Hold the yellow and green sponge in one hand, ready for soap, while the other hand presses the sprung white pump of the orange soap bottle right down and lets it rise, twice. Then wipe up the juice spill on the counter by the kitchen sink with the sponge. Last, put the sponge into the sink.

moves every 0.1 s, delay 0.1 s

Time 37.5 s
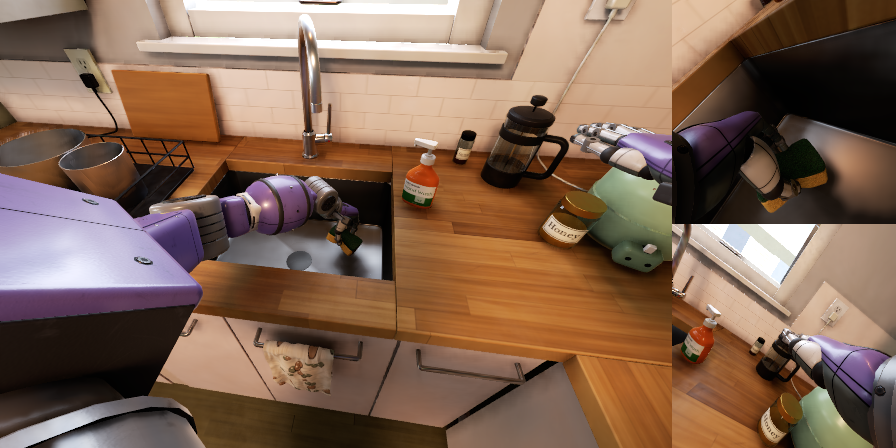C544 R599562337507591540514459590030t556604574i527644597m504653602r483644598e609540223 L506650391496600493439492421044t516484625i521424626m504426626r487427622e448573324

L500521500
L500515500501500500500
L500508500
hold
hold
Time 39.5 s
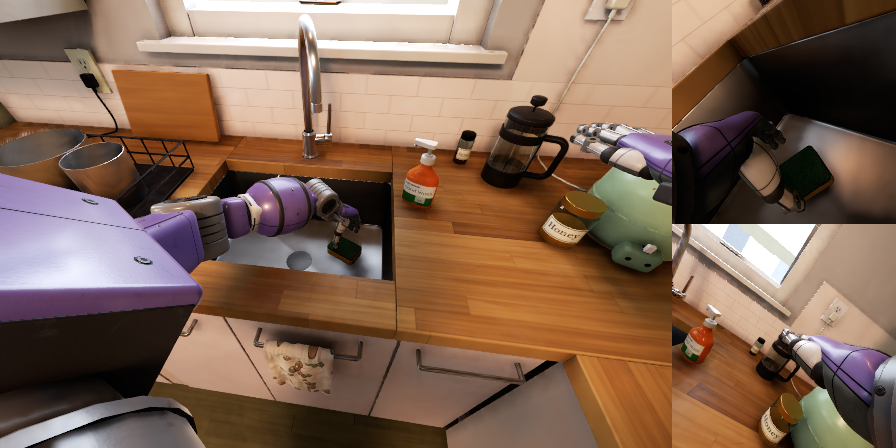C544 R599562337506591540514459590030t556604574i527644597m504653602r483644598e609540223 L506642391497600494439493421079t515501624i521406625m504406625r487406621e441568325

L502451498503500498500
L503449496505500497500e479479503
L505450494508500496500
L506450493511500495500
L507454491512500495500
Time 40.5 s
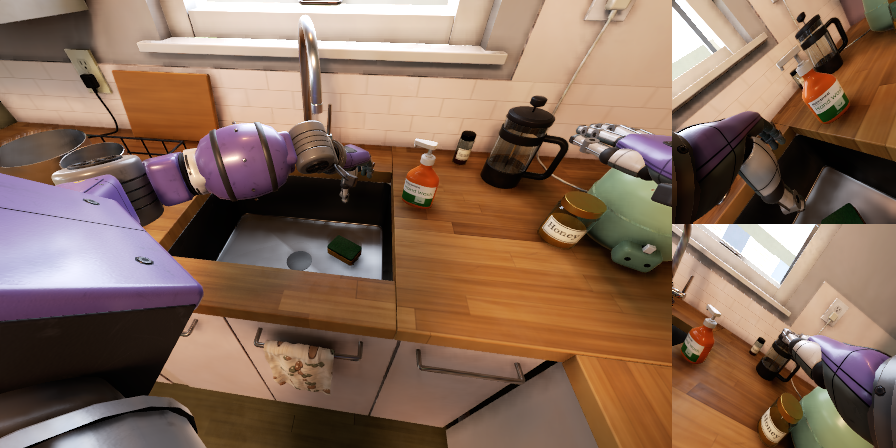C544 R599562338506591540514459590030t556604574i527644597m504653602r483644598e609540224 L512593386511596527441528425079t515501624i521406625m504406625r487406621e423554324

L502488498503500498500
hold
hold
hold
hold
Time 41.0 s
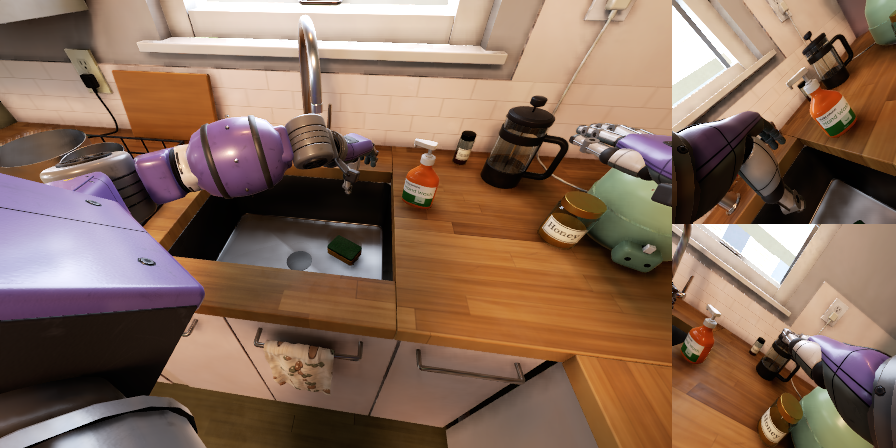C544 R599562337506591540514459590030t556604574i527644597m504653602r483644598e609540224 L513589385513594531442533426079t515501624i521406625m504406625r487406621e422554324

hold
hold
hold
hold
hold
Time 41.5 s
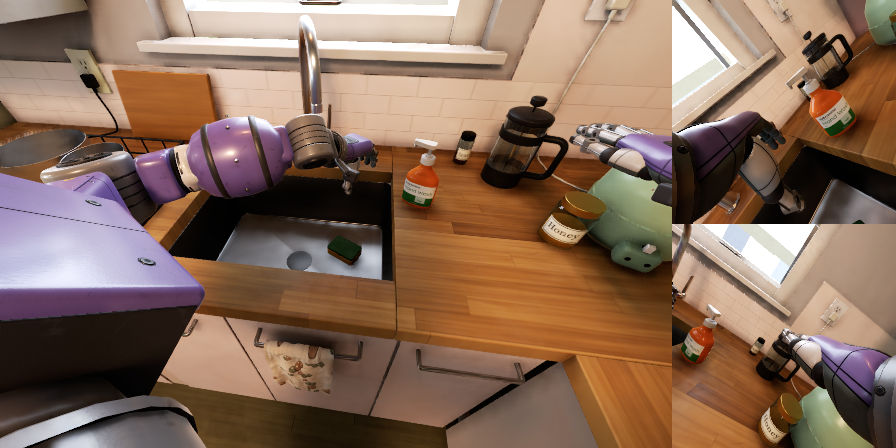C544 R599562337506591540514459590030t556604574i527644597m504653602r483644598e609540224 L513589385513594531442533426079t515501624i521406625m504406625r487406621e422554324

hold
hold
hold
hold
hold
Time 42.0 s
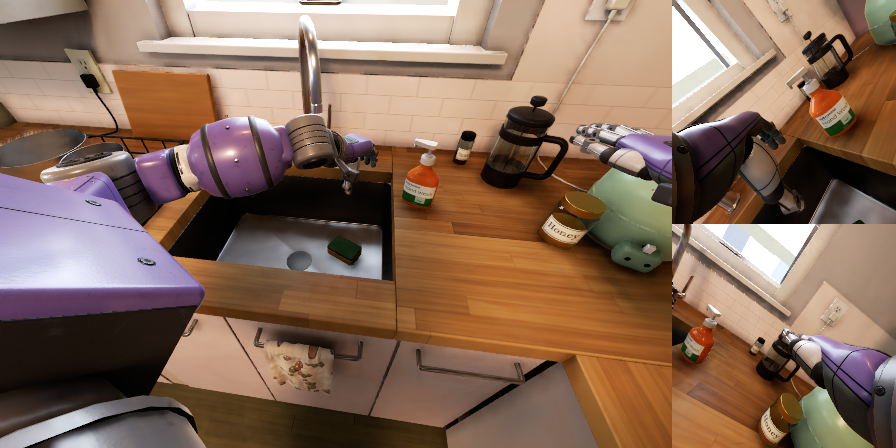C544 R599562337506591540514459590030t556604574i527644597m504653602r483644598e609540224 L513589385513594531442533426079t515501624i521406625m504406625r487406621e422554324

hold
hold
hold
hold
hold
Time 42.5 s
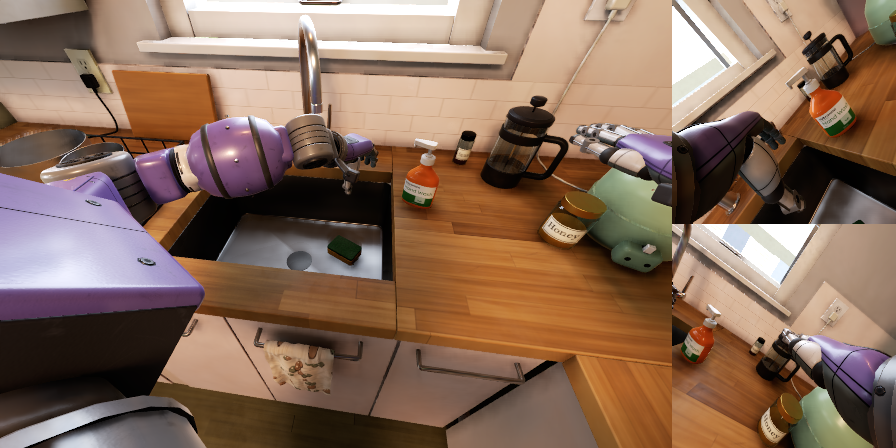C544 R599562337506591540514459590030t556604574i527644597m504653602r483644598e609540224 L513589385513594531442533426079t515501624i521406625m504406625r487406621e422554324

done
